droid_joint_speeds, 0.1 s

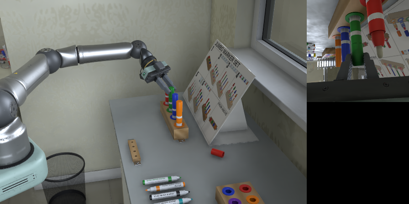R joints -47 89 -89 74 -144 -64 -108, 676 -61 137, 6 -83 -55, 100 7 0, 22. Torso joints 464. Base. Camera -209 -1051 763, 56 69 -46, 77 -64 -2

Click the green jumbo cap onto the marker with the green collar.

[0.01, 0.03, 0.02, -0.01, 0.01, 0.01, 0.02, 1.00, -0.003, 0.000, 0.000, 0.00]
